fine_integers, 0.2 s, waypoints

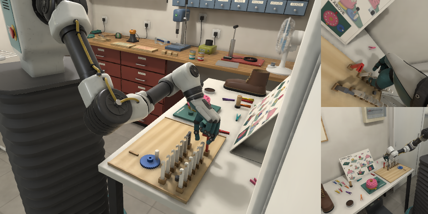R 294 -520 106, -25 -7 -97, 29 -96 -1, 13, tips 15 27 124, 15 66 125, 7 44 74, -10 40 66, -22 39 59. Base. Camera -256 -880 535, 62 65 -45, 74 -67 5
29380,-52030,10552,30509,4496,-4044,1307,1495,2675,12436,1521,6595,12527,665,4368,7425,-992,4012,6580,-2156,3916,5927,0,0,0

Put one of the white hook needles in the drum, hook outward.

29360,-52009,9418,30450,4357,-4045,837,1495,3275,12436,1521,6195,12527,652,4366,7417,-999,4045,6577,-2126,3954,5922,10,10,2
